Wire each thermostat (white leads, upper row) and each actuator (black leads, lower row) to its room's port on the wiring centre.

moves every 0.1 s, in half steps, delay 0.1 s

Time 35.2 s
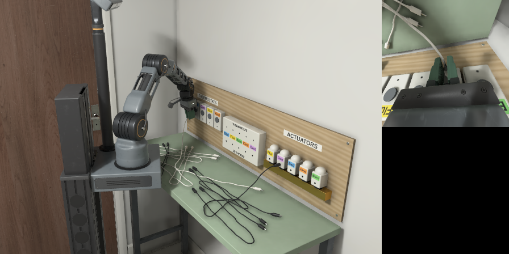C521 R502672748515599508448501585011e464583676

R497496497
R495496497
hold
hold
R495496497500500500515
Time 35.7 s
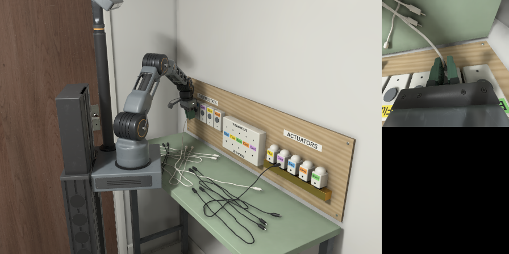C521 R502672748516598509448501585011e463582675

hold
hold
hold
hold
hold
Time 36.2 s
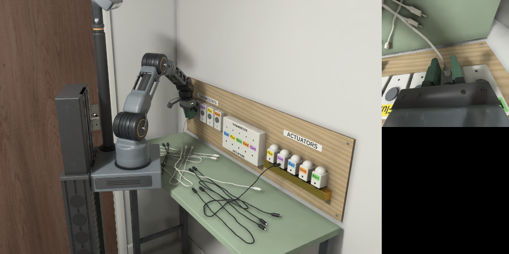C521 R501672748516598509448501585027e463582675

R502502500
hold
R504500499
R502500500
hold
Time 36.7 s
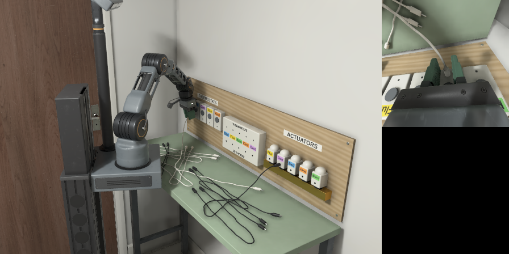C521 R502672748516598509448501585026e463582675

R493490496
R483474490
R465458476
R445452462500498502500
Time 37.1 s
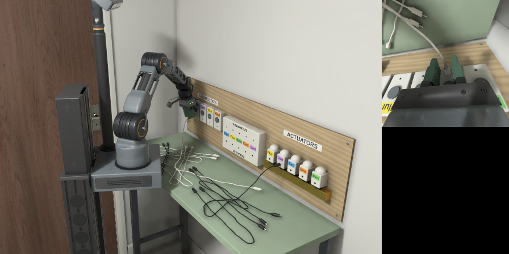C521 R500670747516598509448501585026e462580674

R449466436499484502500
R473496406497464503500
R503524386495448505500
R521540384495440505500
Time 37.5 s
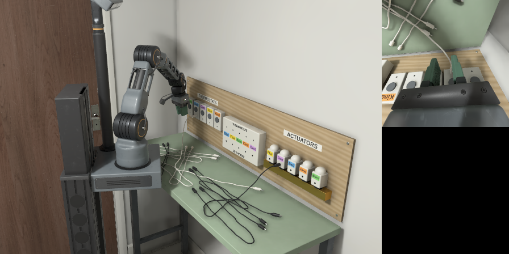C521 R491663734514599510438501578026e456570662

R530548386495438503500
R532548385495438503500
R532548385492438502500
R532548385492438502500
